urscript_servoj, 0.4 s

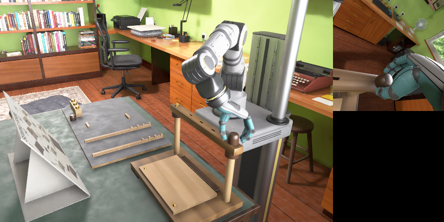R joints -42 35 -9 67 39 92 -114, 358 345 249, 1 1 -100, -82 57 -1, 35, tips 12 15 104, 20 62 105, 5 63 105. Torso joints 592. Base. Camera 828 815 620, -44 -79 -42, -87 49 0
servoj([-0.7379, 0.6075, -0.1503, 1.1765, 0.6840, 1.6042, -1.9959])
rq_move(145)
set_thumb([0.012, 0.015, 0.104])
set_index([0.020, 0.062, 0.105])
set_middle([0.005, 0.063, 0.105])
set_torso([0.592])
set_base([0.000, 0.000, 0.0000])

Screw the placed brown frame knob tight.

servoj([-0.7220, 0.7073, -0.1104, 1.0189, 0.6250, 1.7510, -2.1095])
rq_move(188)
set_thumb([0.012, 0.022, 0.104])
set_index([0.020, 0.056, 0.105])
set_middle([0.005, 0.056, 0.105])
set_base([0.000, 0.000, -0.0001])
